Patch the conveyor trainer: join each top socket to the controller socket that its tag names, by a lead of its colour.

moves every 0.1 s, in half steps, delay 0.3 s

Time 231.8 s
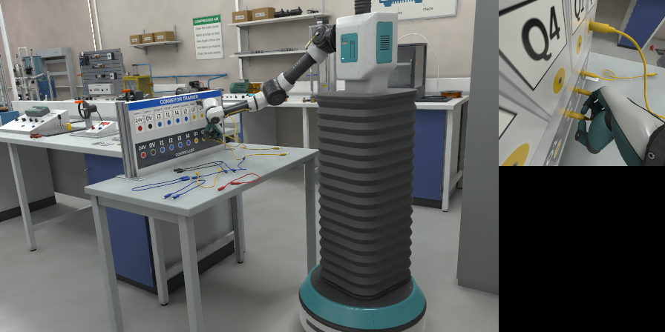C514 R440597781450585514559522577005t515533606i518561608m506544563r490543556l478542551e528538743

R524464480517504495500t500502500m500499504r500500502l501499503
R529460451522508495500m500500503l501499503
R530456424522512498500r500500502
R531466401516516500500r500500502l500500501
R529482395507516501500r500500502
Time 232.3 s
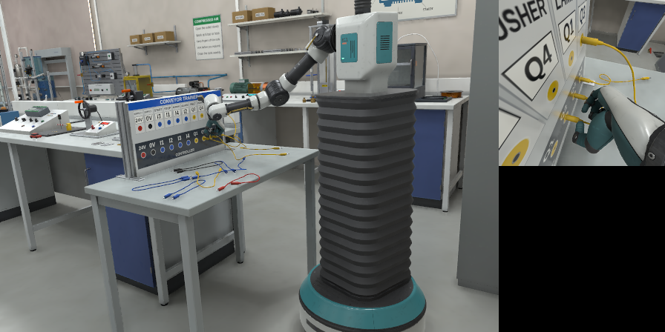C514 R443591780451585518560518578009t517530607i518564608m506543573r490541562l479539557e532539747

R525502399500518500500r500500502
R520516408496520502500
R510528418491520495500
R502530422486518489500
R497524415478512482500
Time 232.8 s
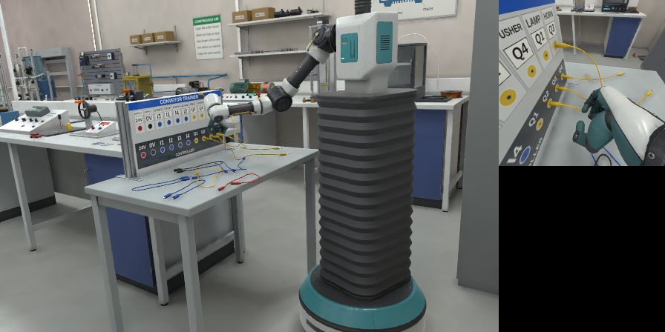C514 R450586759455583532569510571008t517531606i518564608m506544574r490540565l479539559e533545734

R496516409474506479500
R496510419468502479500
R497506433465500480500
R499504453465500482500
R500500464467498484500
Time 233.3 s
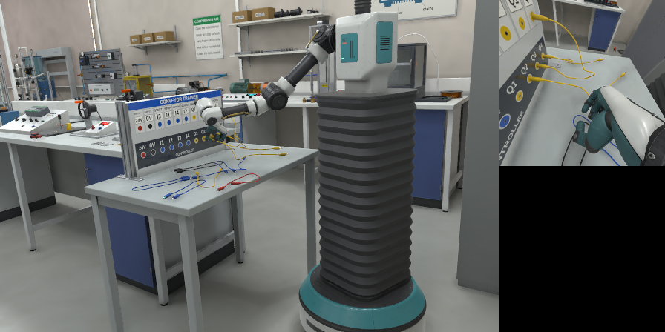C514 R451593739467591527579511561008t517531606i518564608m506544574r490540566l479539559e526541717

R500498477472500487500
R501498483478500492500
R502496491487500497500
R504496495
hold
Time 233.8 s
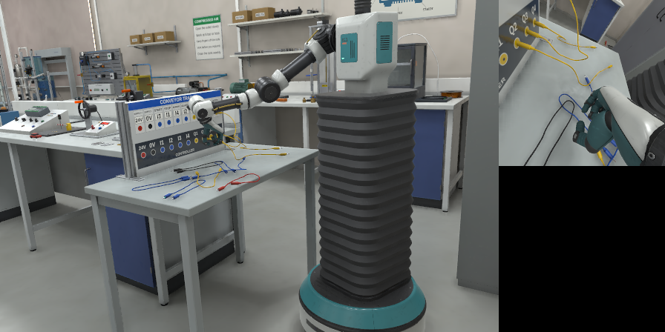C514 R450595727481598501580515558008t517531606i518564608m506544574r490540566l479539559e518531711

hold
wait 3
R506496502
hold
hold
R506494499500500500500
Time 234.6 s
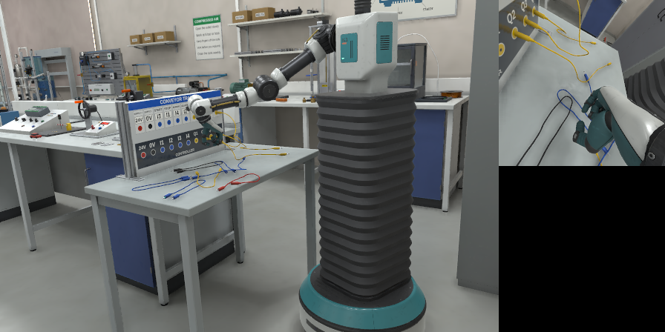C514 R450595725482598496581517557008t517531606i518564608m506544574r490540566l479539559e517530712

hold
hold
R503496500 B502502497
B509506490
B518513478
B527519467
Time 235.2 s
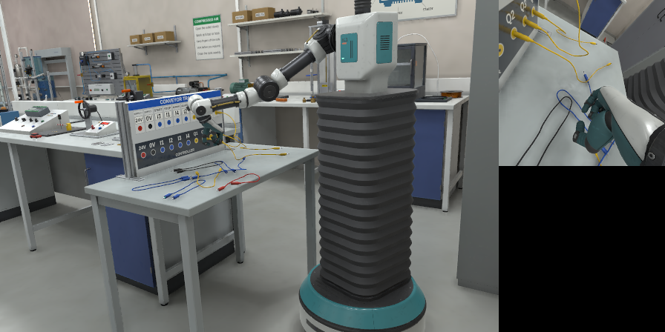C514 R451595725483598496581517557008t517531606i518564608m506544574r490540566l479539559e518531712

B535524457
B541528451
B545530446
B546531444
B545530445
